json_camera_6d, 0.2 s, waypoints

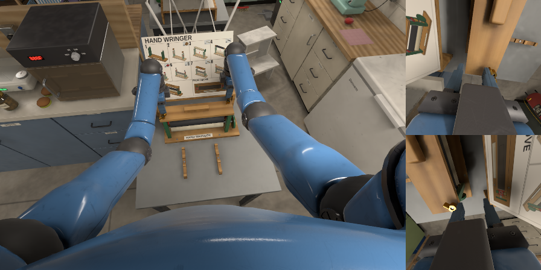R 122 -216 908, -1 47 88, -12 -88 47, 46. L -188 -134 864, 0 48 88, 11 87 -47, 45. Base. Head -7 62. Camera 930, 0 -47 -88
{"right": {"position": [0.122, -0.216, 0.908], "rotation": [-0.993, 0.098, -0.061, -0.115, -0.877, 0.467], "gripper": 0.046}, "left": {"position": [-0.188, -0.134, 0.864], "rotation": [0.994, -0.092, 0.054, 0.107, 0.874, -0.473], "gripper": 0.045}, "base": [0.000, 0.000, 0.000], "head": [-0.120, 1.077]}

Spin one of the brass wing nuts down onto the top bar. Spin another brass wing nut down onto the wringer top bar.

{"right": {"position": [0.145, -0.209, 0.906], "rotation": [-0.993, 0.099, -0.061, -0.117, -0.877, 0.467], "gripper": 0.046}, "left": {"position": [-0.165, -0.128, 0.860], "rotation": [0.994, -0.094, 0.055, 0.109, 0.875, -0.472], "gripper": 0.045}, "base": [0.000, 0.000, -0.001], "head": [-0.119, 1.077]}
